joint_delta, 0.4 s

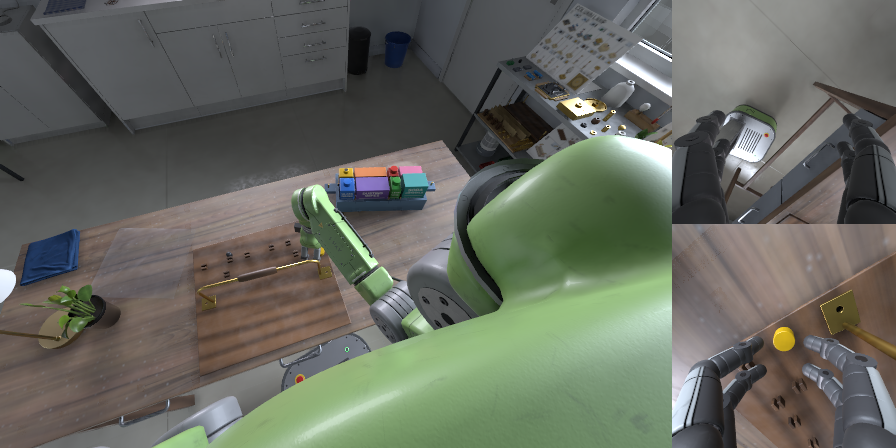R joints -8 -29 58 73 138 124 5, 419 -145 34, 2 3 -100, -76 65 0, 44, tips 19 -30 146, 18 30 147, -18 30 147, -18 -30 147. L joints 93 -18 70 59 124 143 -122, 63 598 124, 0 0 -100, 89 45 0, 126, tips 18 74 147, 18 -74 147, -18 -74 147, -18 74 147. Torso joints 812. Base. Head -30 60. Camera 89 -32 782, 43 -25 -87, -50 -87 0

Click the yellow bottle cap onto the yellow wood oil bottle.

R499502490501508487508492t500506500i500495500m500494500r500506500 B500500500
